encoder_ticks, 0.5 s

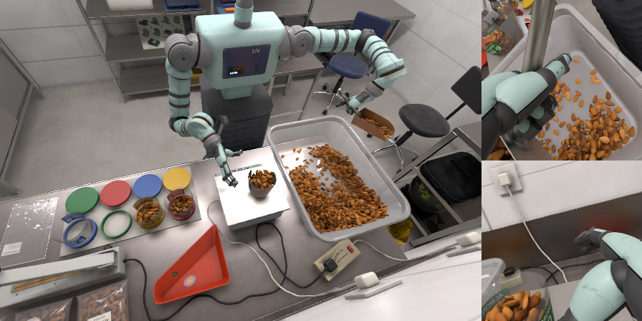R joints 10 12 -5 131 41 -75 86, 472 -129 214, 43 77 -47, 90 -43 11, 81, tips 13 -31 89, 18 110 89, 3 111 91. L joints 16 89 -4 112 144 -101 -25, 351 379 232, -2 21 -98, -12 97 21, 0, tips 58 -77 68, 19 -38 48, 5 -37 45. Torso joints 314. Base. Camera 836 -293 838, -52 23 -82, 30 95 7
2165,2187,1989,3540,2519,1199,3031,81,13,-31,89,18,110,89,3,111,91,2234,3064,2005,3321,3685,904,1767,0,58,-77,68,19,-38,48,5,-37,45,314,0,0,2048

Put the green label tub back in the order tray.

2127,2194,1956,3537,2461,1269,3136,81,13,-31,89,18,110,89,4,110,91,2235,3064,2005,3322,3681,905,1768,0,54,-80,67,19,-40,47,5,-39,44,315,0,0,2048
